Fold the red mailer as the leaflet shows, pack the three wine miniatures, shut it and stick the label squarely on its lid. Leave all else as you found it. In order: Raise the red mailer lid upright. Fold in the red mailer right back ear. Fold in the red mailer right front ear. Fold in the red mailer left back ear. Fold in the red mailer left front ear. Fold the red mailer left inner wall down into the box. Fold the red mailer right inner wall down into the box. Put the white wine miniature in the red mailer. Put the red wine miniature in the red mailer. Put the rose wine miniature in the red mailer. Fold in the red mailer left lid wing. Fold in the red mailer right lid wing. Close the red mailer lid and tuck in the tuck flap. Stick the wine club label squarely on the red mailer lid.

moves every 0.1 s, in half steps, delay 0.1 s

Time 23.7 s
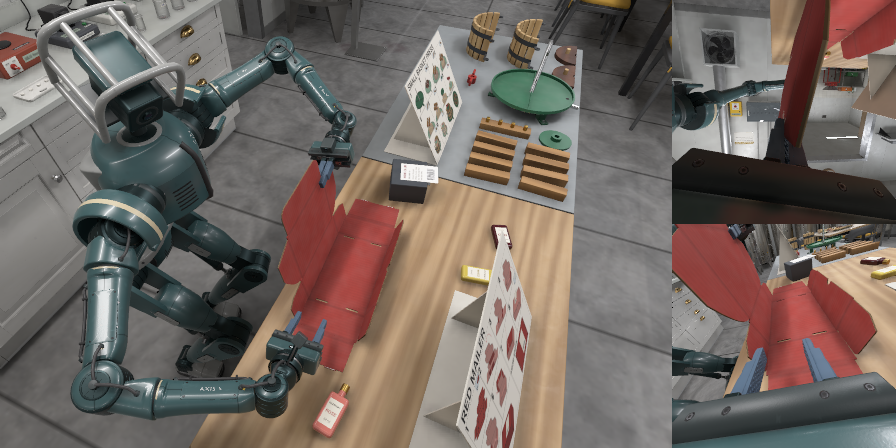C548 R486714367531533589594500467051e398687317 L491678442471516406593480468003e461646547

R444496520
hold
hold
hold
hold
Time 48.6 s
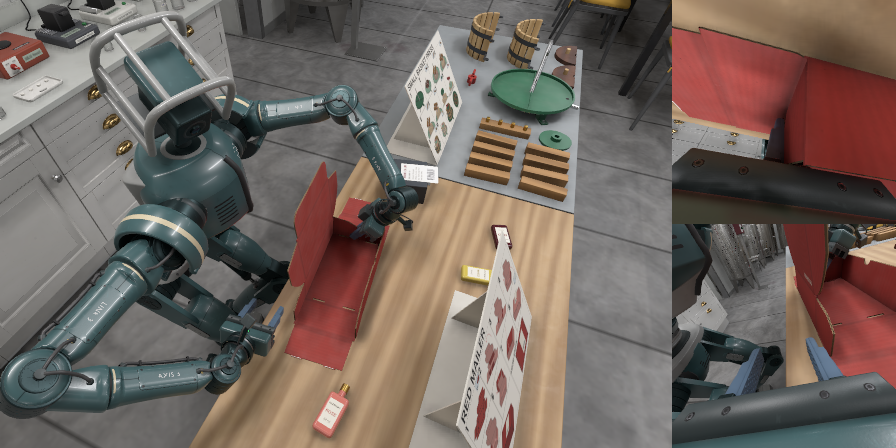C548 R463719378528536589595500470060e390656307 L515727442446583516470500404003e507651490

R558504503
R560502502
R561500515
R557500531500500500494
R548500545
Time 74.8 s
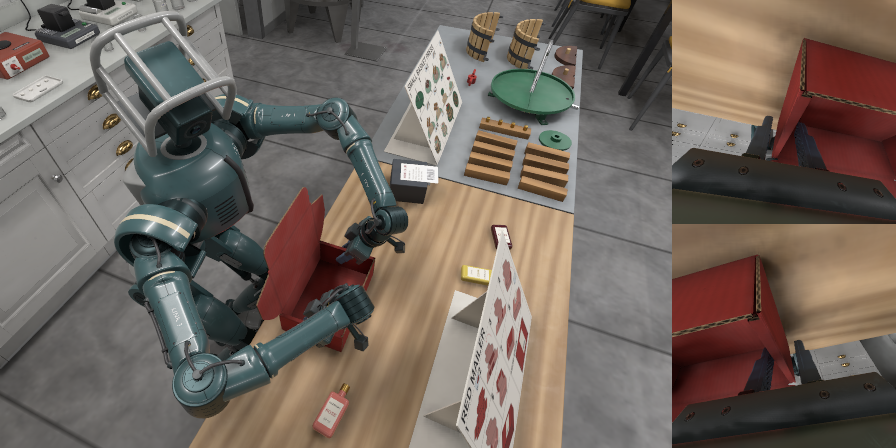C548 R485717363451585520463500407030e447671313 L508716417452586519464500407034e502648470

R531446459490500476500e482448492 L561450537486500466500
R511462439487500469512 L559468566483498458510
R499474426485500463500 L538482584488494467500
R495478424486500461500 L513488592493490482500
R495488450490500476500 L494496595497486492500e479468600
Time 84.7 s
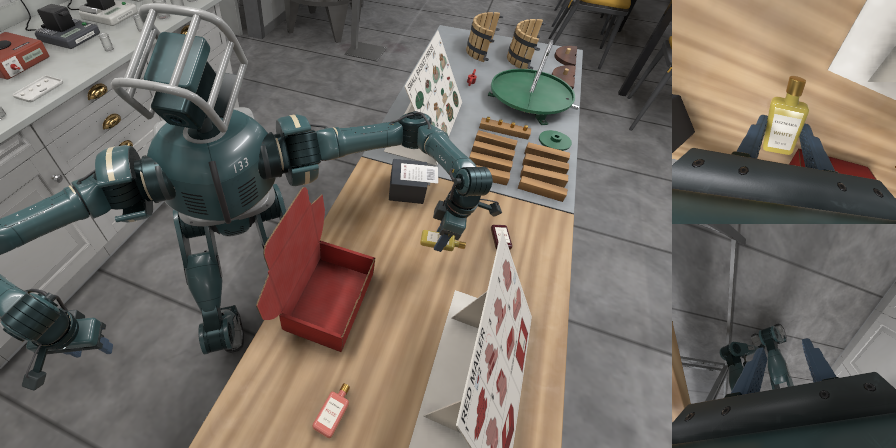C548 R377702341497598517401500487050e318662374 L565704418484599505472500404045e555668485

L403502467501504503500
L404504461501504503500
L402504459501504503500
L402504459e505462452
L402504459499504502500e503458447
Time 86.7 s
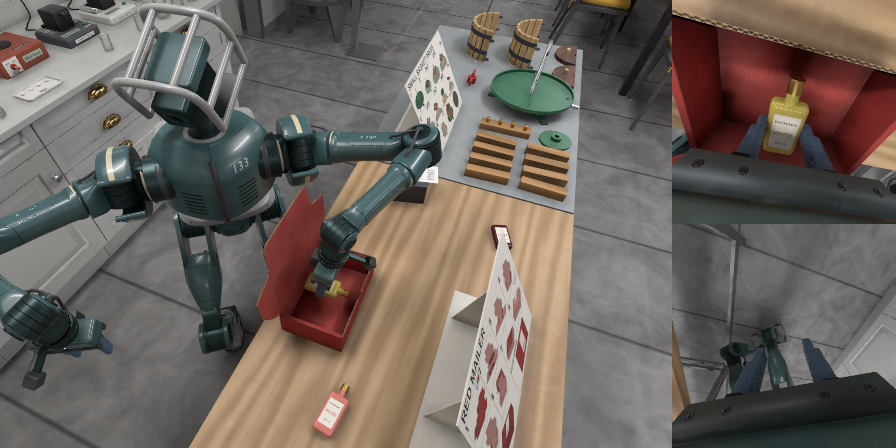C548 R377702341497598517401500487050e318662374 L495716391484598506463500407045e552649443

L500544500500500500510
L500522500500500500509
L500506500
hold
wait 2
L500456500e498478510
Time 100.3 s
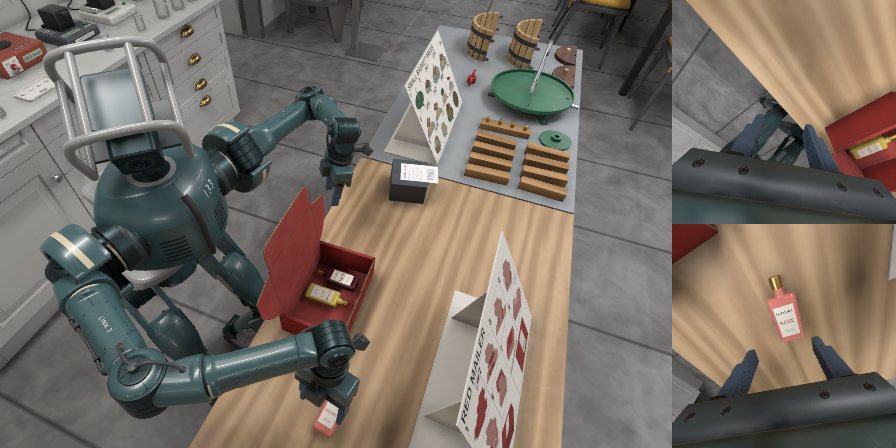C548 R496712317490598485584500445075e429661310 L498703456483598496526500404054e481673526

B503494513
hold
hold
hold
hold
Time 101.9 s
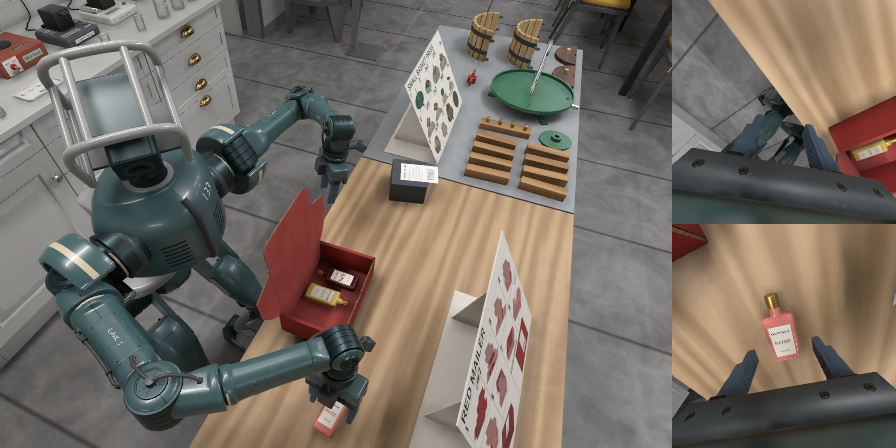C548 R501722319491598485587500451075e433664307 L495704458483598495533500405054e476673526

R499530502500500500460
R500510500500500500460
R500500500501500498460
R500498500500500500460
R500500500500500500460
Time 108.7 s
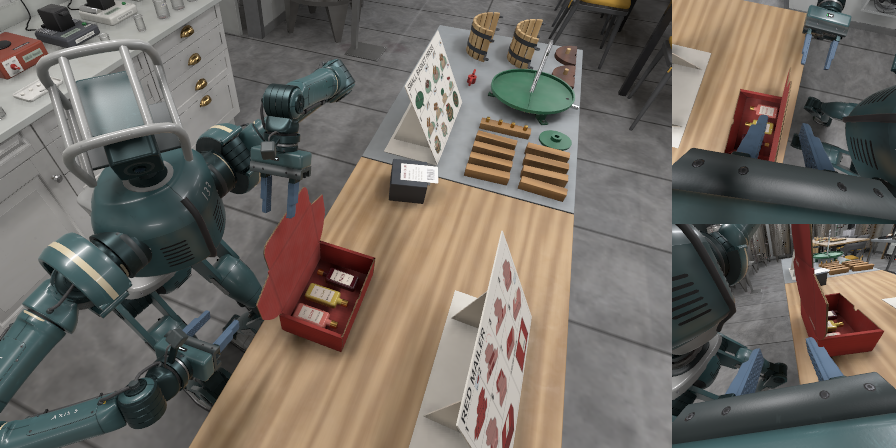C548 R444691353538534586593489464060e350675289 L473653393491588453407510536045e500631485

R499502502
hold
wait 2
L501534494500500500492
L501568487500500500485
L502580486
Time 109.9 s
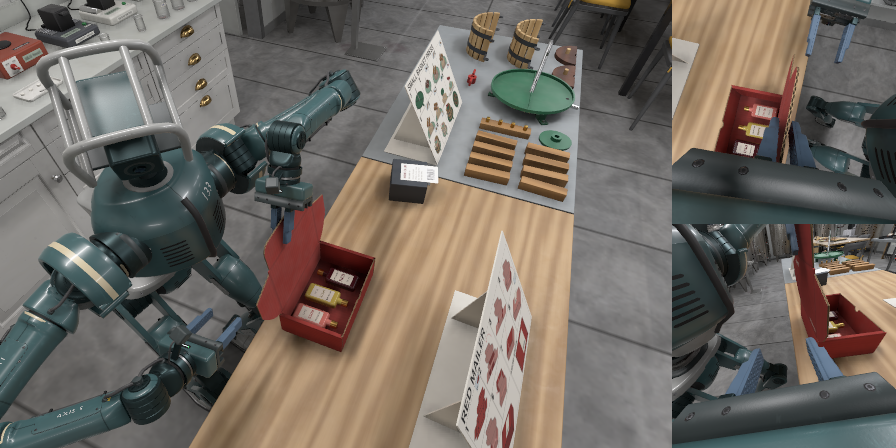C548 R446691356538534586593489464060e353677288 L473670390491588453407510536011e504637484

R516500524
R518500525
R531498520498500499500
R545496511e558514492
R556494500e564510492
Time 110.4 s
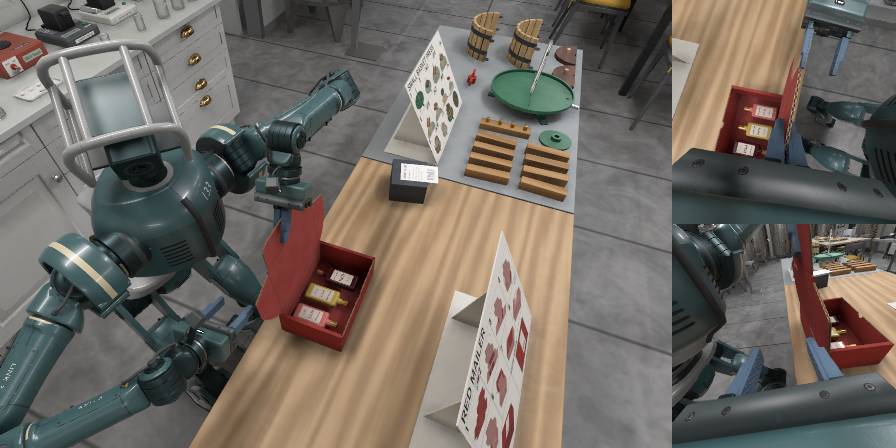C548 R450691362538534586593489464060e362681286 L473670390491588453407510536002e504637484

R562494496e565510495 Le494494504
R562494507e570510499
R560496523500500500495 L497500501
R553498540
R543502551500500500484
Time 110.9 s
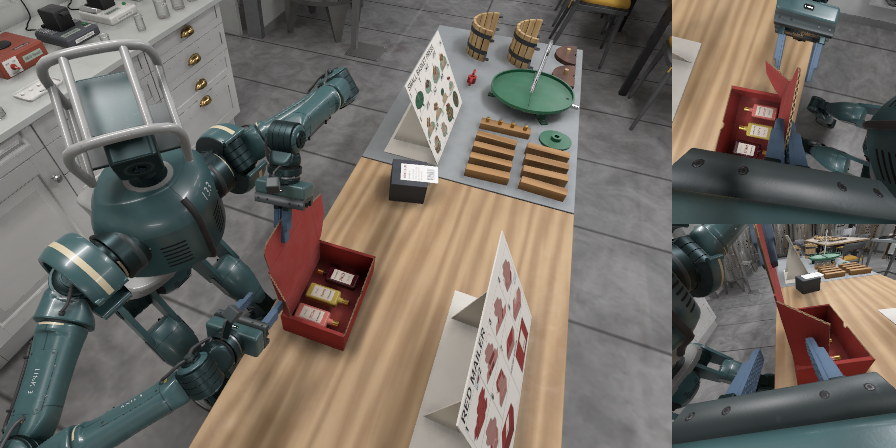C548 R468689365537534586593489464057e381684285 L474670390492588453407511535002e503636485

R534506553
R524508551500500500482
R512510549
R504510543501500498480
R500508537 L497500497498502499500
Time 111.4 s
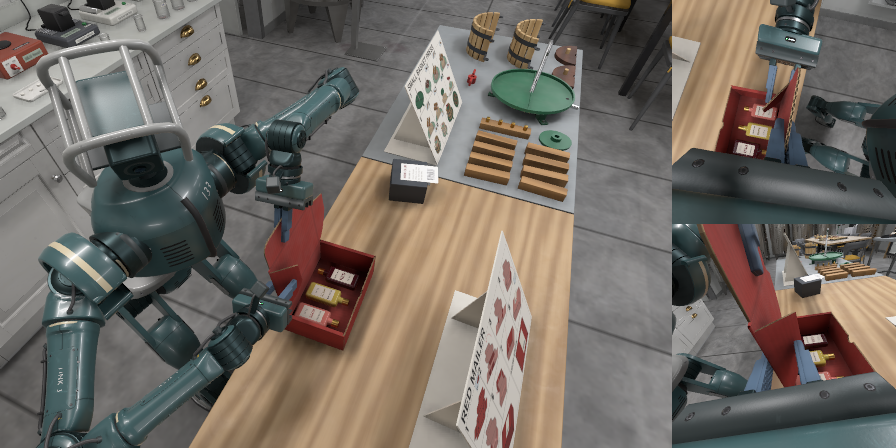C548 R476691378537534586593490464028e396685287 L474670390492588453407510536002e503636485

R498508530500500500481
R497504518
hold
R498504510499498502500
L496500494497504501510
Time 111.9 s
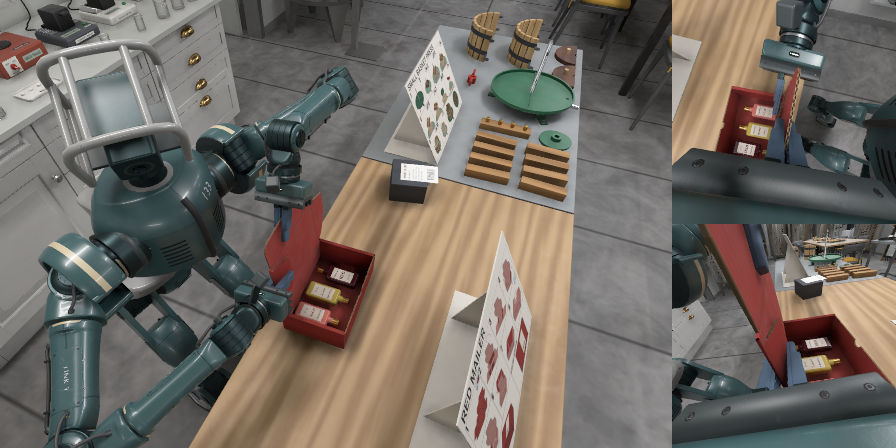C548 R476692383539533586592489463009e398685288 L474670390493588453407511535002e503636485

hold
L499502497
hold
L499496502500500500514
L495468507
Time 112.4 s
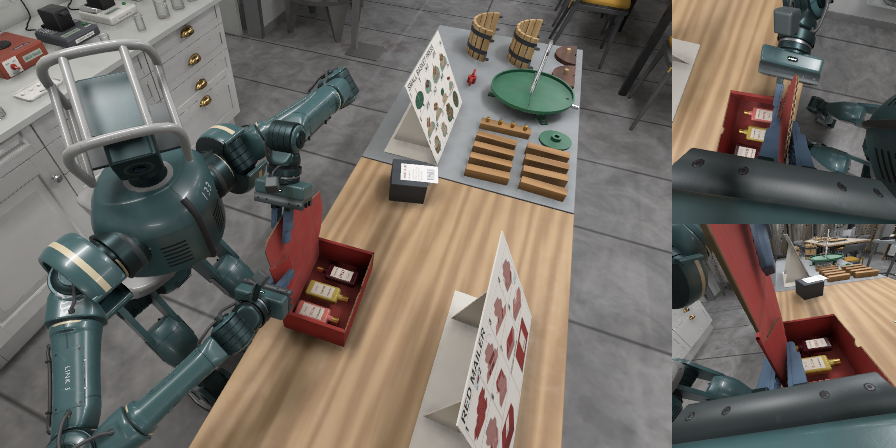C548 R476692384538533586592489463009e399685288 L473670390492588452407511536012e503636485

L490438513500500500519
L483432519
L474444521500500500519
L455468524
L443494526502500501511
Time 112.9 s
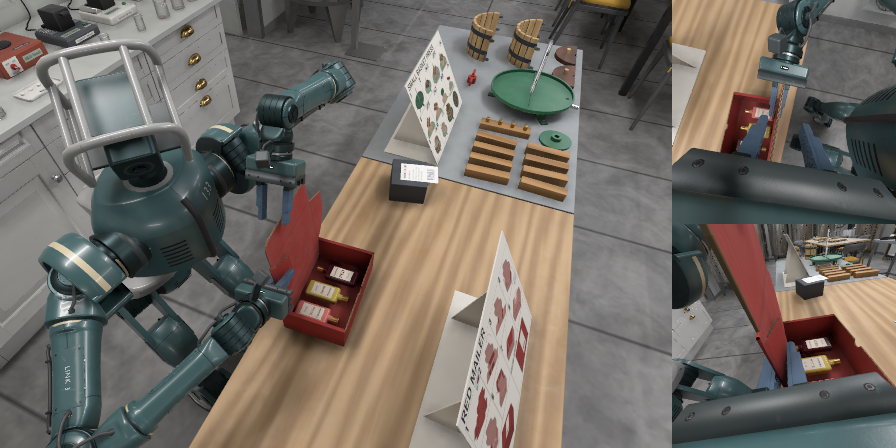C548 R476692384538533586592489463009e399685288 L469657394492588452407511536049e500632486

L452528516
L475550502e498502506
Re501492498 L511542489
L544522479
L557516474
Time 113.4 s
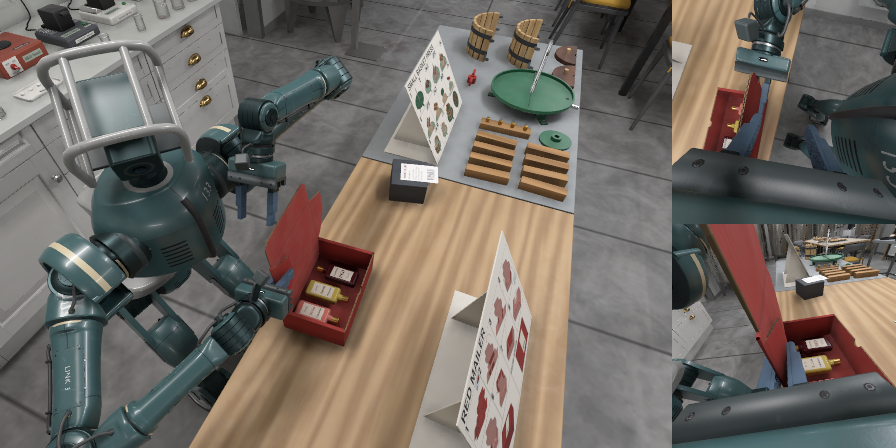C548 R476692384538533586592489463009e399684288 L461663396492588453407511536060e499631487

L557522472
L551540472
L542554472500500500490
L531562478
L523564488500502500482
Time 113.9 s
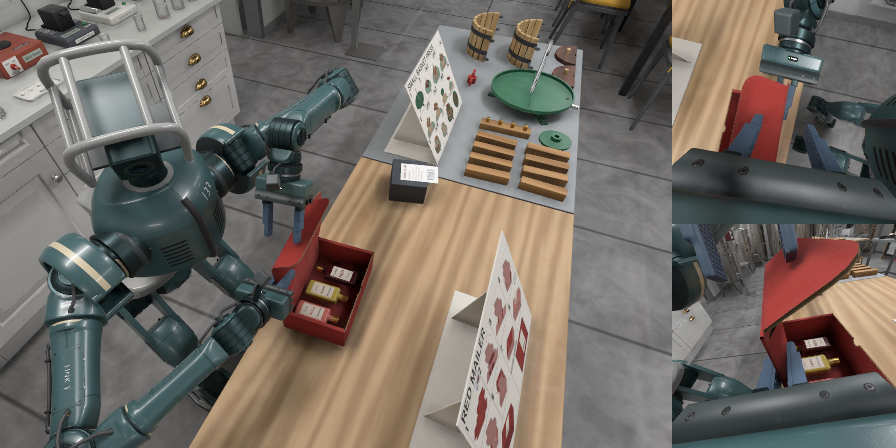C548 R477692384538533586592490463009e399684288 L474669390492588453407511536058e503637484

L512560497
L504552506499500502481e502520510
L498538510e498512510
L499530508502500501500
hold
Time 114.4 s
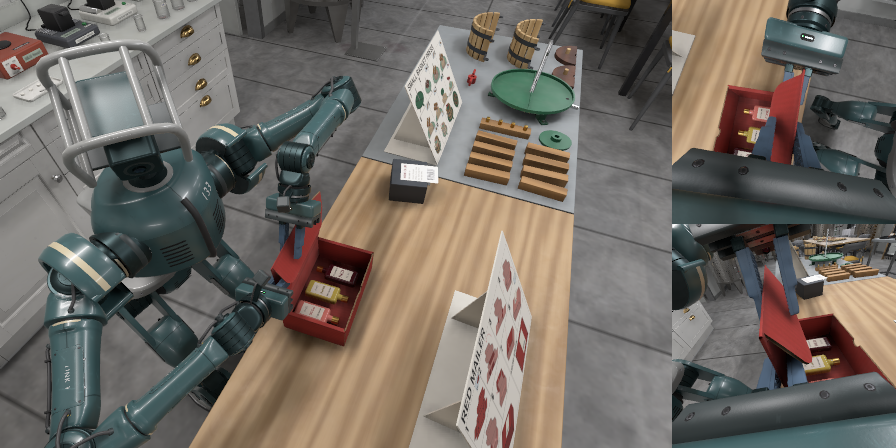C548 R476692384538533586592489463009e399684288 L477683389492587451407511536023e505643486

L501516503
L501514503504500500497
hold
hold
hold
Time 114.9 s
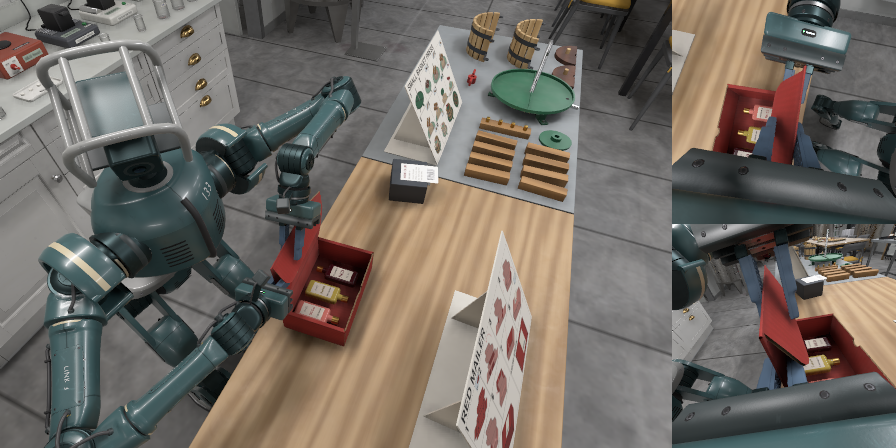C548 R476692384538533586592489463009e399684288 L477684389493587452407512536023e505643486

L501512503504500502509
hold
L499508502
hold
L497500501500500500514
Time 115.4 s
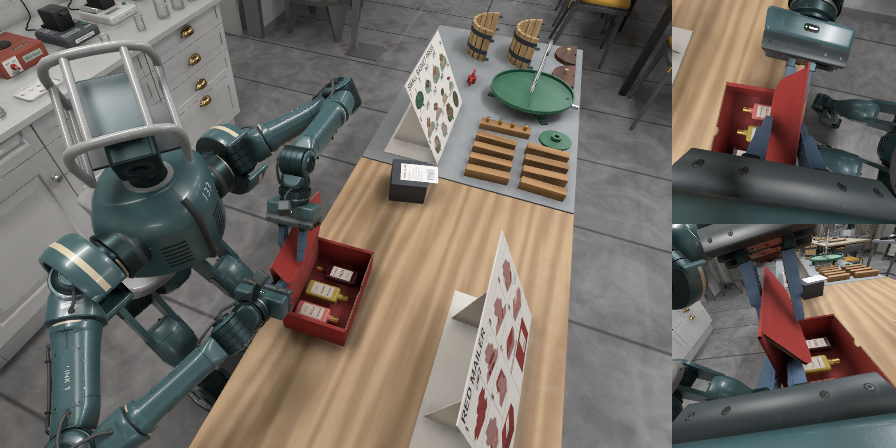C548 R476692384538533586592489463009e399684288 L478685390492588452407511536032e505643486

L502486496
L506468492500500500519
L499446491
L492430499499500502504
L490430519497502503500
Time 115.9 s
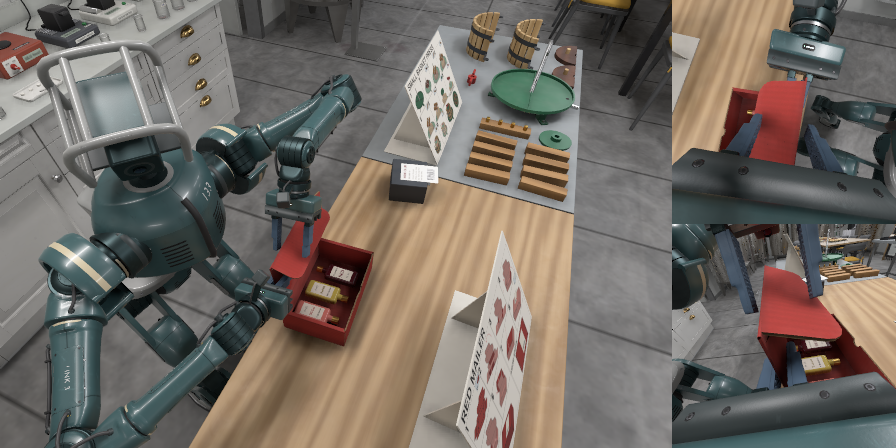C548 R476692384538533586592489463009e399684288 L478676388492588452407511536060e505641485

L494442545492502503497
L512462568484502506500e471538590
L528480582479502508500e458566615
L537490587476502510500
L536492589476502510495
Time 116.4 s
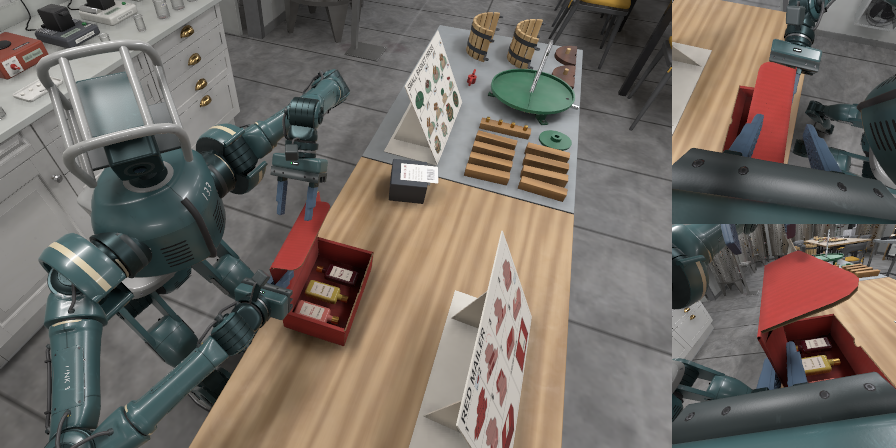C548 R476692384538533586593489464009e399684288 L480665405487580441407511536056e498647502

L536492589476504510500
L534496588476504510500
L522516581478502510500
L507538570479502508503
L495558563479504508500e396568545
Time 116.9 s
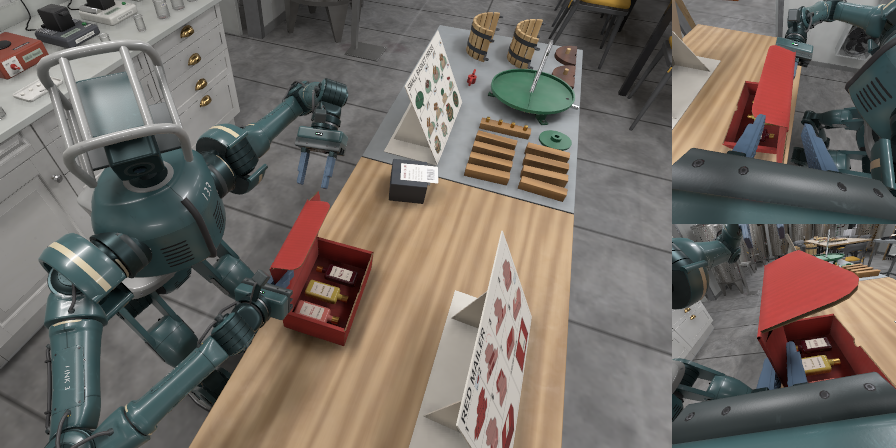C548 R476692384538533586593489464009e399684288 L488666428478562425407511536052e476669526

L488572558479504508503e393572533
L485576557479502508500e389564520
L482576558478502510503
L482576558479504508500
L483572549480504507500
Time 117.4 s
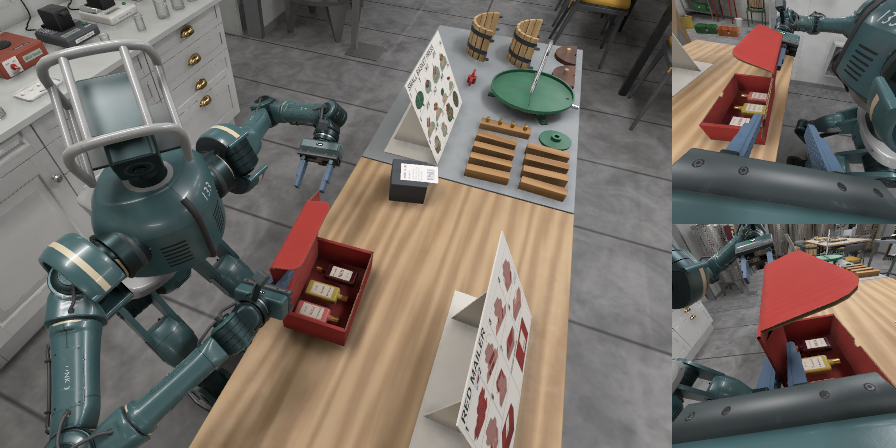C548 R476692384538533586593489464009e399684288 L484685444471541414407511536060e446687534

L482544506489502506500e461524494
L483514458e507506499
L496498444
L514496452501500498500
L537494459
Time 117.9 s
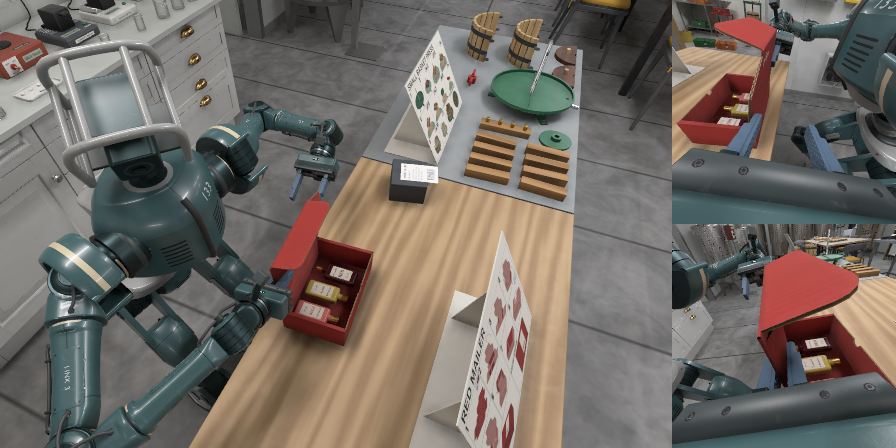C548 R476692384538533586593489464009e399684288 L481693440469534411407510536060e439691533

L550492460
L545492452
L530494439500500500496
L514496432
L500498433498498499486
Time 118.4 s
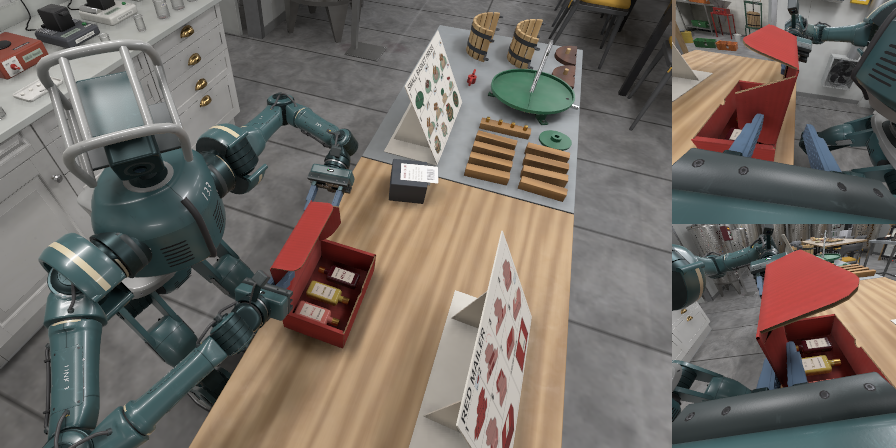C548 R476692384540533586592489462009e399684288 L490692428469534411408510537056e458683532

L490504437
L483510443500500500481
L478510454
L477510462498500499490
L474510469498500499485
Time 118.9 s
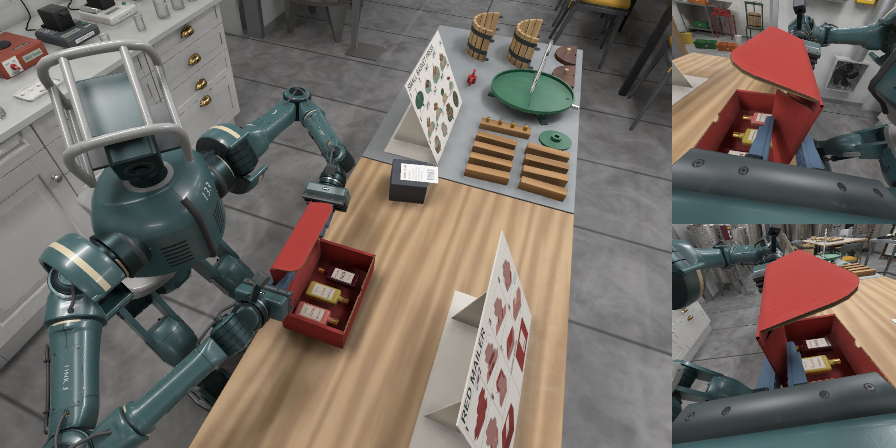C548 R476692384539534586592489462009e399684288 L487693411469534411407511536025e472675528

L476508479500500500490
L485504489500500500484
hold
hold
hold
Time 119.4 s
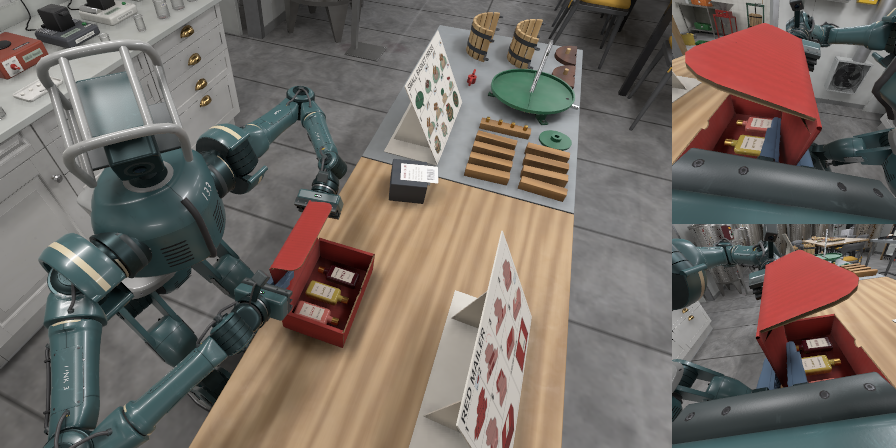C548 R476692384539533586592489463009e399684288 L483694407471534411407511535011e474674527

hold
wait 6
R499502502500496500510 L498500499500504500510
R499502502500496500506 L498500499500504500504
R499500502 L500500500
R497500501499500502497
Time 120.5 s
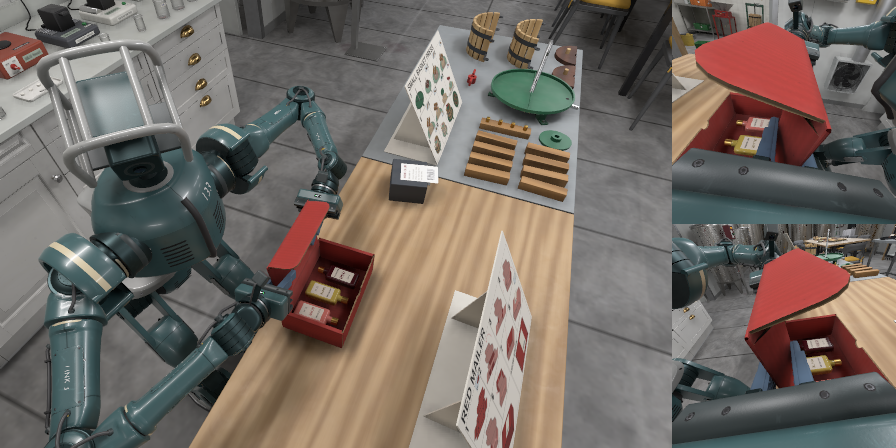C548 R476692384538533586592489464015e399684288 L483694407470534411407511535015e474673527

R498500499499500502492
R500500500
R500500500500500500505
hold
hold
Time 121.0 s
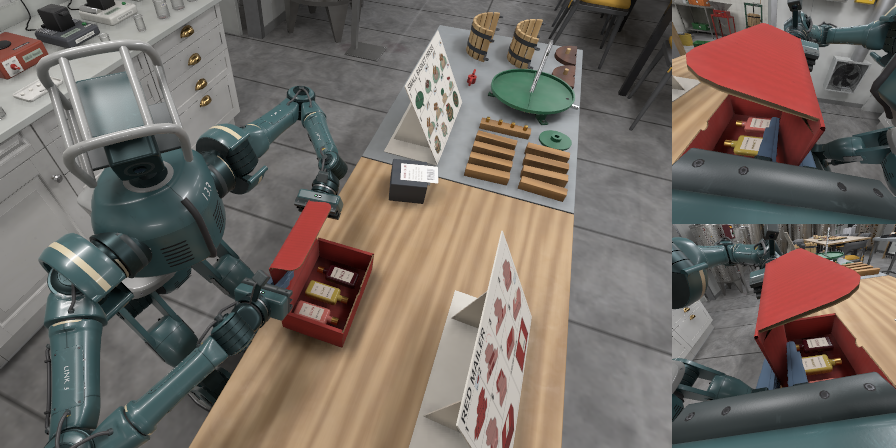C548 R476692384538534586592490463012e399684288 L483694407469534411407511536015e475673527

hold
R501500498500498500514 L502500501500500500514
R502496490 L508496508
R499492476500500500517 L516492518500500500525e488512503
R490486448 L528488547e463528515
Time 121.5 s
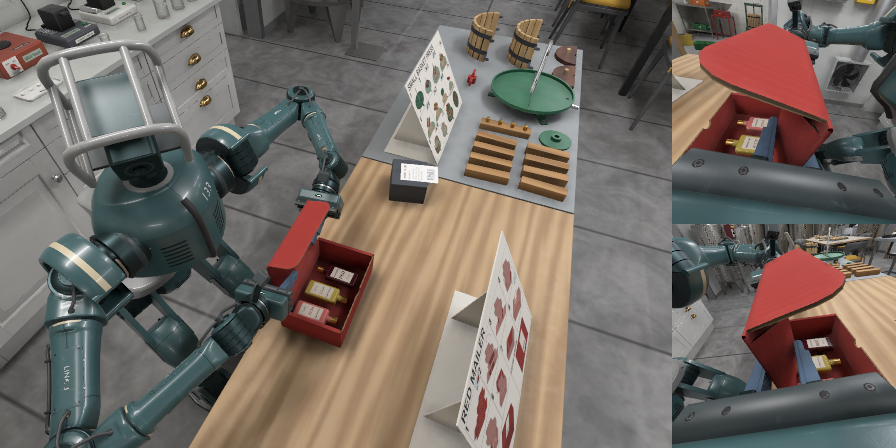C548 R476692384537534586593489464028e399684288 L483694408470534411407511536020e474674527

R476484423 L538484575502500501500e442540523
R464488411 L534488593
R459496417 L526496592
R473500451 L513500556
R492500483 L504502517
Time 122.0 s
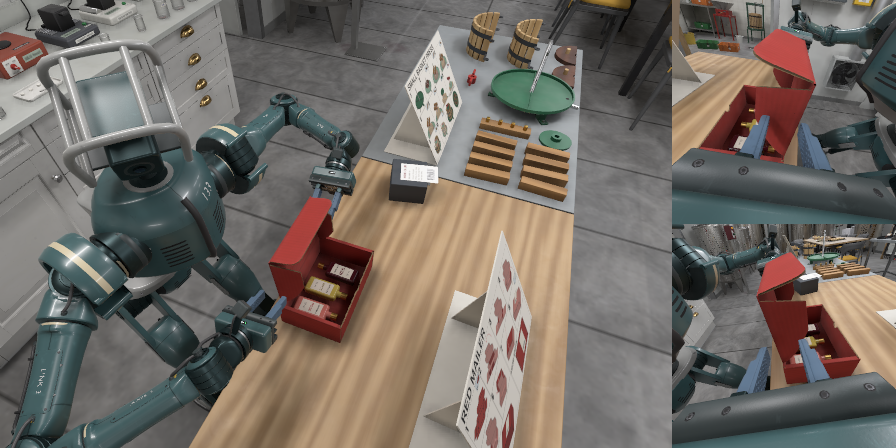C548 R469689364538534586593489464041e381684285 L492691428470534411407511536041e459683532

L502502501
hold
hold
hold
R489498506499496493500 L522506499516488529495
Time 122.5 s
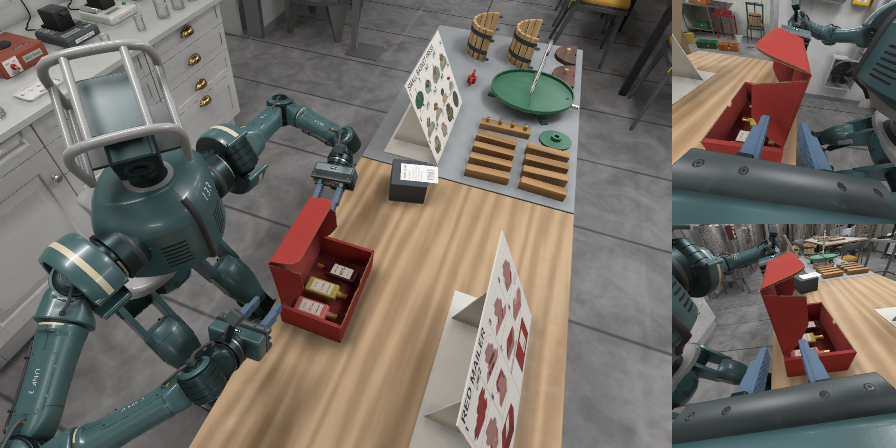C548 R467689362538534586593489464041e379684285 L492691430469534411407511536041e458683532

R477496512497494488500 L542512498535476556490
R472496514495494487500 L549514497541472567500e550462489
R472494514493494486500 L548512499541470567495e554470481
R472494514493492486500 L548512499541470567500
R473494512495492487500 L548512499541470567495
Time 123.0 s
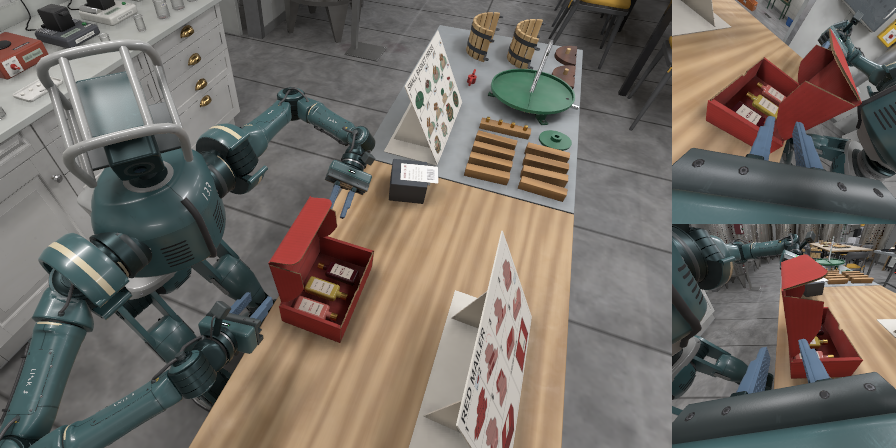C548 R462688364537534586593479469041e375683285 L502694430468544416410459513026e469676529

R473494512495492487500 L548512499541470567500
R474496515495492487500 L546512500541470567496
R474496515495492487500 L546512500543470568500
R475494513495494485500 L546512494541474563494
R484496517495494485500 L542520472534484547500e564472442
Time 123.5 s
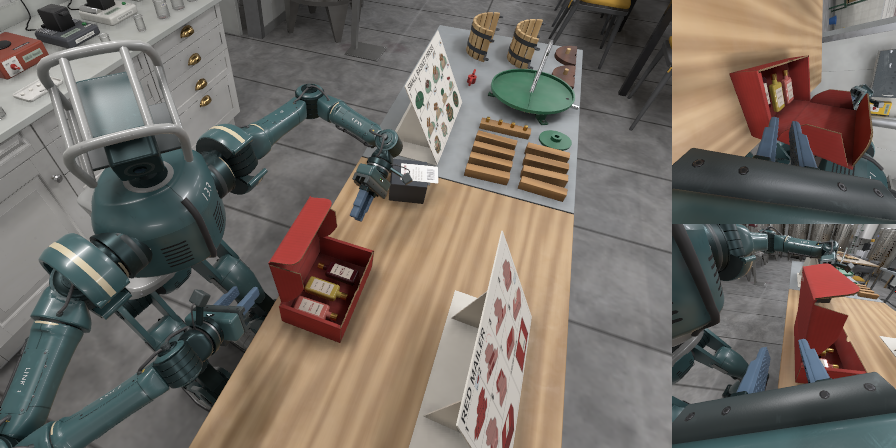C548 R455687368535534587591465477041e371683285 L516697430458552426456417467017e484668521

R495500522494492484503 L537534448528496527497e568470431
R505502524494492484500 L535542428521506513500e574472412
R511502526494494484500 L533548418518512508495
R512502529494494484500 L528548414516512504500
R514502534494494484506 L518548416514512504500
